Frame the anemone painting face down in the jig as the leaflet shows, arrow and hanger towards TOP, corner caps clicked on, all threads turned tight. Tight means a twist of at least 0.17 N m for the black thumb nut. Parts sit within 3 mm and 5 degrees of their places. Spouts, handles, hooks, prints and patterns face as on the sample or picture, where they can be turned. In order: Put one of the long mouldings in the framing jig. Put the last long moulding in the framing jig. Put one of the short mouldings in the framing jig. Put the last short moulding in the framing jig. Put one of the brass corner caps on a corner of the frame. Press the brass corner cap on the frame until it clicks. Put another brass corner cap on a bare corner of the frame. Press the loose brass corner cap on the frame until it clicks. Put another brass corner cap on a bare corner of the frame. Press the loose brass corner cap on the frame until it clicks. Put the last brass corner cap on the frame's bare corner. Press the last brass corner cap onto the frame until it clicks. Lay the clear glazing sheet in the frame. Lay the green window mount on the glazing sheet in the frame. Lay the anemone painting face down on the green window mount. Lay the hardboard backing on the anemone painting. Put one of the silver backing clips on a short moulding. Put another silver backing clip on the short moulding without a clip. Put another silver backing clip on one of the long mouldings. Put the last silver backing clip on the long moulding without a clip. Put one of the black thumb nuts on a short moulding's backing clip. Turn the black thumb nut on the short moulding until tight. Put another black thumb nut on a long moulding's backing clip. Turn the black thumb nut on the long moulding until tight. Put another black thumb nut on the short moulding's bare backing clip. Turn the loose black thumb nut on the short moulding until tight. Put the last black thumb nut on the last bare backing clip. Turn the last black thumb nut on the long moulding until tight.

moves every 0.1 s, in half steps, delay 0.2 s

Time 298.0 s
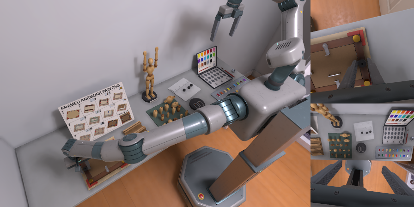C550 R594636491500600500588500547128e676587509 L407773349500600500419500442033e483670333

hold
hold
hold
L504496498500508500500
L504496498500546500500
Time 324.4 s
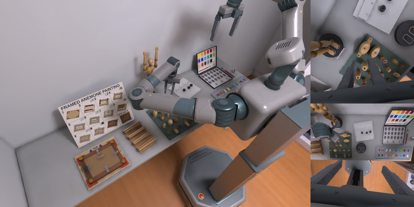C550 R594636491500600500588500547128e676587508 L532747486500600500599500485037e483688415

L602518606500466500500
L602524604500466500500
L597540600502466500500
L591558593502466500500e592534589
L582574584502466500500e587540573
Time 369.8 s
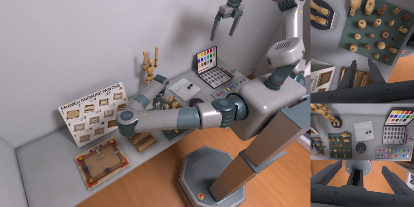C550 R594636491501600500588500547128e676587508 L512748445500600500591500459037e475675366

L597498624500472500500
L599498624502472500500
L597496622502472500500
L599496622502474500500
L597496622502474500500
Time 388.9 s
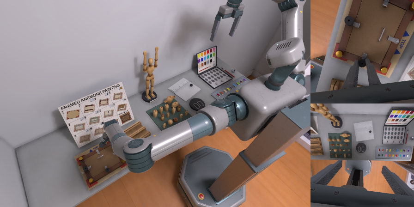C550 R594636491500600500588500547128e676587509 L449773379500600500414500551023e490659321

L504498500500654498500
L504498500500654498500
L504498500500654498500
L504498500500654500500e500506498
L504498500500654500500
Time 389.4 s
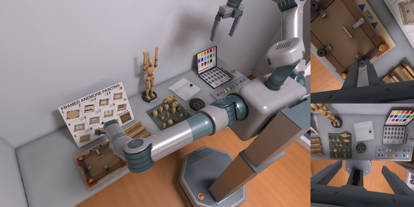C550 R594636491500600500588500547128e676587509 L449773379500600500499500600023e490659321

L504498500500654500500
L504498500500654500500
L504498498500654500500
L504498498500654500500
L502498498500654500500
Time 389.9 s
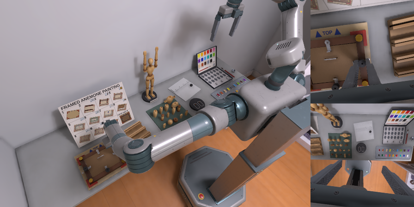C550 R594636491500600500588500547128e676587509 L449773379500600500586500552023e490659321

L502498498500654500500
L502498500500654500500e498508502
L502498500500654500500
L502498500500654500500
L502498500500654500500
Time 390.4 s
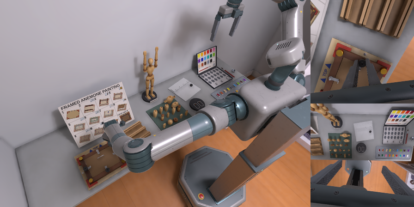C550 R594636491500600500588500547128e676587509 L449773379500600500588500453023e490659321

L502498500500654500500
L502498500500654500500
L502498500500654500500
L502498500500646500500
L502498500500608500500
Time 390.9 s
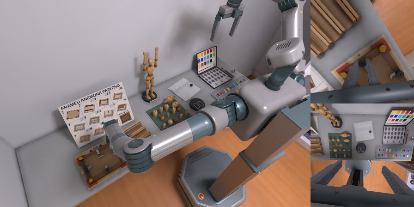C550 R594636491500600500588500547128e676587509 L449773379500600500505500400023e490659321

hold
hold
hold
hold
hold
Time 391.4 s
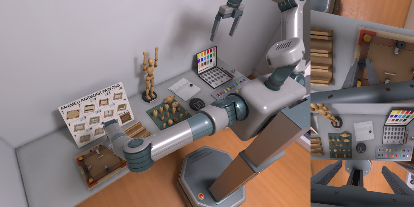C550 R594636491500600500588500547128e676587509 L449773379500600500442500419023e490659321

L502498500500502500511
hold
hold
hold
L502496498500492500500
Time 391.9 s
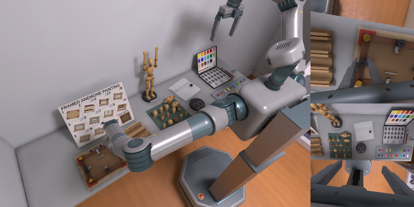C550 R594636491500600500588500547128e676587509 L449773380500600500440500420034e490659321

L502496498500454502500e500506498
L502498498500408502500
L502498498500372502500
L504498498502356500500
L504498498502350500500
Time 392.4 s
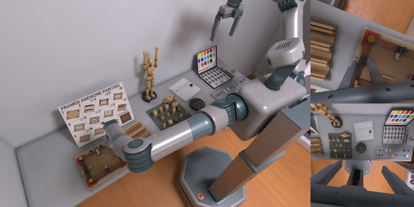C550 R594636491500600500588500547128e676587509 L449773379500600500464500407034e490659321

L504496500500348500500
L502496500500346500500
L502498500500346500500e498508502
L502498498500346500500
L502498500500346500500
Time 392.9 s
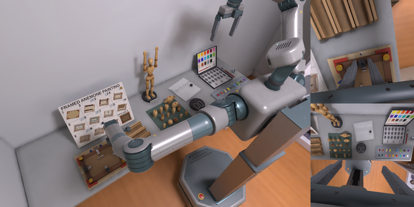C550 R594636491500600500588500547128e676587509 L449773379500600500560500420034e490659321

L502496498500346500500
L502496500500346500500
L502498500500346500500
L502498500500346500500
L502498498500346500500
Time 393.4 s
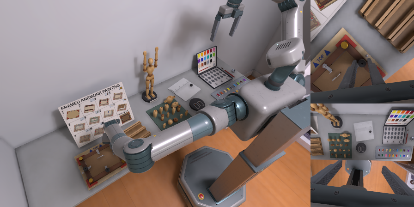C550 R594636491500600500588500547128e676587509 L449773379500600500599500511034e490659321

L502498498500346500500e500504498
L502496500500346500500
L502496500500346500500
L504498500500346500500
L502498498500346500500
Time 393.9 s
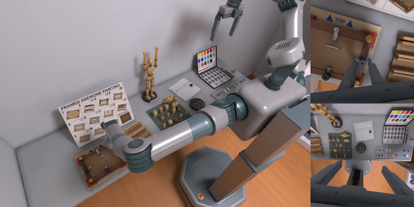C550 R594636491500600500588500547128e676587509 L449773379500600500542500591034e490659321

L502498500500348500500
L502496500500348500500
L502498500500346500500e500506498
L502498498500346500500
L502498498500346500500
